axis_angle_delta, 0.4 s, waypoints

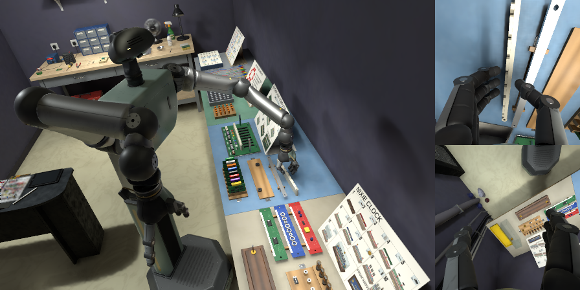R 429 -524 585, 0 0 -100, 0 100 0, 126, tips 0 -75 145, 23 74 147, 0 74 147, -23 74 147. L 587 335 63, 3 2 -100, -84 -54 -4, 26, tips 0 22 145, 23 -21 146, 0 -21 146, -23 -21 147. Base. Camera 789 -895 1188, -35 73 -59, 93 34 -13

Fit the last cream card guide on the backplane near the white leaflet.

right position: 0.0 0.0 0.0
left position: 0.1 -0.1 -2.4; gripper: 1.4; thumb: 0.0 -0.7 -0.1; index: 0.0 0.6 0.0; middle: 0.0 0.6 0.0; ring: 0.0 0.6 -0.1
base: 0.0 0.0 0.0
